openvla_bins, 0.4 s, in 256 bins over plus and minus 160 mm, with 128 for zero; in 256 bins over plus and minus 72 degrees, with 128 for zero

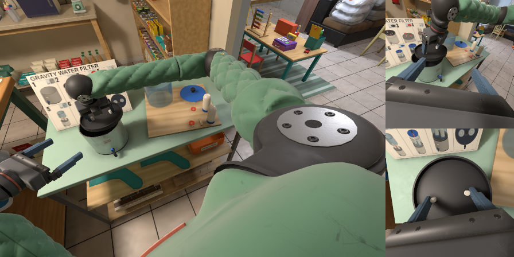R -416 -65 741, -20 34 92, 84 -42 34, 91. L -404 65 508, 34 -51 79, 92 34 -18, 110. Base. Camera 732, 0 -63 -78

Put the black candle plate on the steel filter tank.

115 138 129 127 128 128 188 128 128 128 128 128 128 255 128 128 128
